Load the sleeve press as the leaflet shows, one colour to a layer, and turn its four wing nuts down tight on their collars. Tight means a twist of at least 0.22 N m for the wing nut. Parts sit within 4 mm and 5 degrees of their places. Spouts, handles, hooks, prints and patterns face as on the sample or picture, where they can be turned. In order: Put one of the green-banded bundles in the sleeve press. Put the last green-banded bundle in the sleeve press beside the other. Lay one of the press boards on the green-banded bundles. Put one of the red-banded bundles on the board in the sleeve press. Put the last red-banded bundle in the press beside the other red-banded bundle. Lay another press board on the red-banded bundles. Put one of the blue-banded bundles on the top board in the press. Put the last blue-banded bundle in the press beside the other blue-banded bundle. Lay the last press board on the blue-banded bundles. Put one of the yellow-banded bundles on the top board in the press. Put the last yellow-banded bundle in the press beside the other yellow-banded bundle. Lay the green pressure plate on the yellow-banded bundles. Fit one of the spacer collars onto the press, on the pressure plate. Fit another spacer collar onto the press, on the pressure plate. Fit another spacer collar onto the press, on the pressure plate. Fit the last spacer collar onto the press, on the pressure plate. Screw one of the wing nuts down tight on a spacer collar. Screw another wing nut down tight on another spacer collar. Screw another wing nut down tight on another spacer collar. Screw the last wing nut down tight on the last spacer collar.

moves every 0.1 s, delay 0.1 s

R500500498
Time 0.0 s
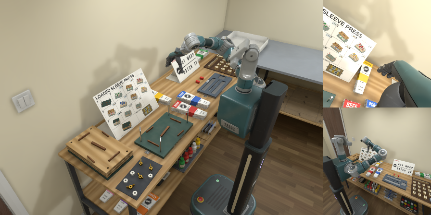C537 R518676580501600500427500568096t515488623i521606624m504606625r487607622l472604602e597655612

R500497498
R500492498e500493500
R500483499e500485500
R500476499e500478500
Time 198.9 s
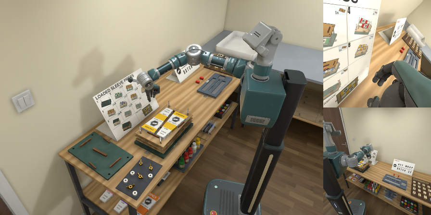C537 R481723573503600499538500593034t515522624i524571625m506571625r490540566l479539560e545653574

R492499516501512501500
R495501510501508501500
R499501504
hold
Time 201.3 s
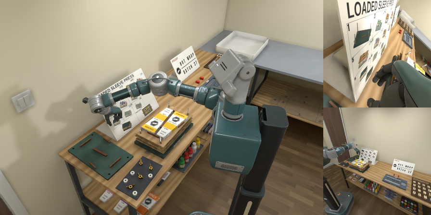C537 R427724508501600500552500585034t515522624i524571625m506571625r490540566l479539560e493656499

B519551499
B516544500
B514537500
B511528500
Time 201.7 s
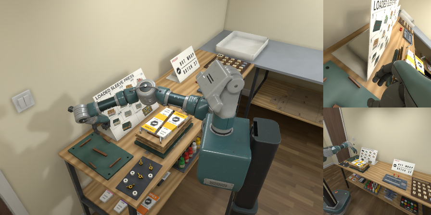C537 R416724491501600500552500585034t515522624i524571625m506571625r490540566l479539560e482656483

B508520499
B504510500
hold
hold
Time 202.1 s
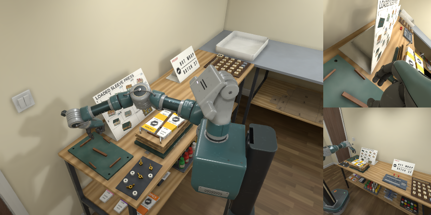C537 R413724486501600500552500585034t515522624i524571625m506571625r490540566l479539560e479656478

hold
hold
hold
R501508497 B500500500
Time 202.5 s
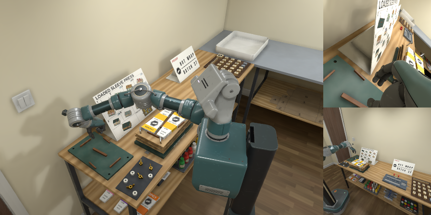C537 R413724487501600499552500585034t515522624i524571625m506571625r490540566l479539560e479656478

R502518497
R502532496
R501541495
R501543494
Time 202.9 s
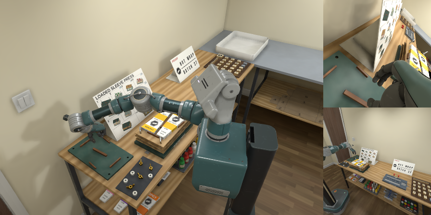C537 R413735486501600499552500585034t515522624i524571625m506571625r490540566l479539560e478663475

R501538495
R502527496
R501518497
R501508498
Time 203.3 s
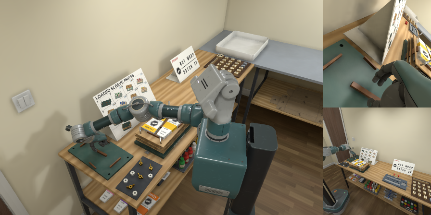C537 R413748485501600500552500585034t515522624i524571625m506571625r490540566l479539560e477671471

hold
hold
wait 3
R502498499
hold
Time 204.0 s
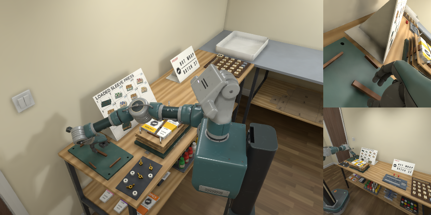C537 R413749485501600500552500585034t515522624i524571625m506571625r490540566l479539560e477671471

hold
hold
R501506499t500502500i500498500m500498500
R501513498t500505500i500496500m500495500
